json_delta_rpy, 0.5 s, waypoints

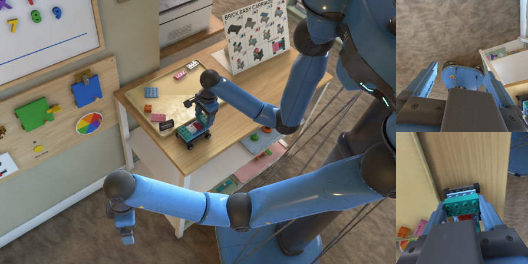R 319 -364 93, 0 0 -100, -51 86 0, 63. L 635 111 231, 0 0 -100, 0 -100 0, 94. Base. Camera 568 489 1155, -16 -59 -79, -98 15 8

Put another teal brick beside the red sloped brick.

{"right": {"position": {"x": 0.9, "y": 0.5, "z": -11.8}, "grip": 0.56}, "left": {"position": {"x": 0.0, "y": -0.2, "z": 0.0}}, "base": {"forward": -0.1, "left": -0.1, "turn_left": 0.0}}
